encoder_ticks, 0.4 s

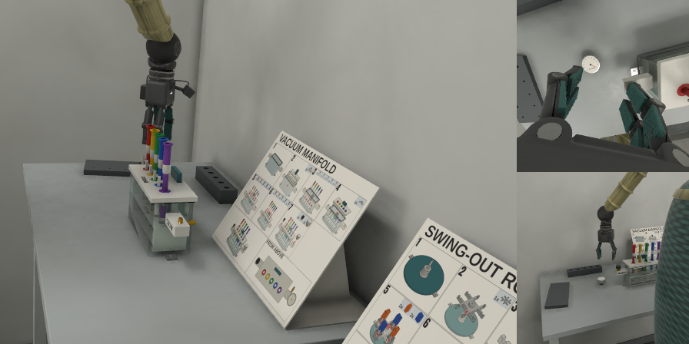R joints 138 1 23 102 -25 -41 75, 728 -37 183, -1 0 -100, -63 -77 1, 68. Torso joints 697. Camera 124 -1520 576, 51 82 -28, 86 -50 10
3613,2064,2305,3209,1765,1577,2900,68,697

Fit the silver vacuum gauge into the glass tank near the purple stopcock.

3493,2085,2359,3158,1614,1589,2614,68,698
